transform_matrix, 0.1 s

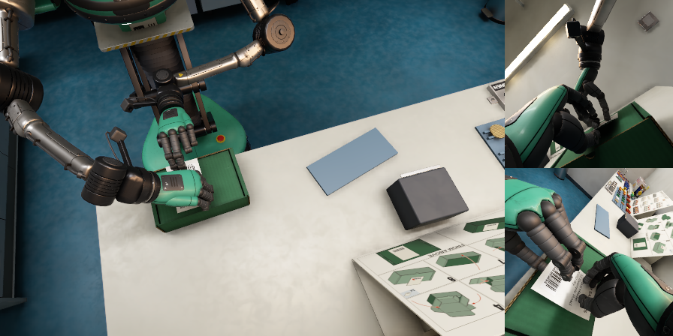R 592 13 934, 1 -1 -100, 3 100 -1, 19, tips 15 30 124, 21 64 125, 4 64 125, -13 66 121, -27 68 109. L 523 7 954, 83 0 -56, -56 0 -83, 27, tips 15 -23 124, 23 -65 125, 7 -65 125, -10 -40 65, -22 -39 58. Base. Camera 840 93 1565, -39 10 -92, 31 95 -2
right matrix: -0.999 0.033 0.009 0.592 0.033 0.999 -0.007 0.013 -0.009 -0.007 -1.000 0.934; gripper: 0.019; thumb: 0.015 0.030 0.124; index: 0.021 0.064 0.125; middle: 0.004 0.064 0.125; ring: -0.013 0.066 0.121; little: -0.027 0.068 0.109
left matrix: -0.003 -0.564 0.825 0.523 -1.000 0.004 -0.001 0.007 -0.002 -0.825 -0.564 0.954; gripper: 0.027; thumb: 0.015 -0.023 0.124; index: 0.023 -0.065 0.125; middle: 0.007 -0.065 0.125; ring: -0.010 -0.040 0.065; little: -0.022 -0.039 0.058
base: 0.000 0.000 0.000

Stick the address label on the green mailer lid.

right matrix: -0.999 0.034 0.007 0.592 0.034 0.999 -0.013 0.012 -0.007 -0.013 -1.000 0.930; gripper: 0.023; thumb: 0.016 0.029 0.124; index: 0.020 0.066 0.125; middle: 0.004 0.067 0.126
left matrix: -0.004 -0.566 0.824 0.520 -1.000 0.004 -0.002 0.006 -0.002 -0.824 -0.566 0.954; gripper: 0.026; thumb: 0.016 -0.025 0.125; index: 0.023 -0.066 0.125; middle: 0.006 -0.065 0.125; ring: -0.010 -0.040 0.066; little: -0.021 -0.039 0.059
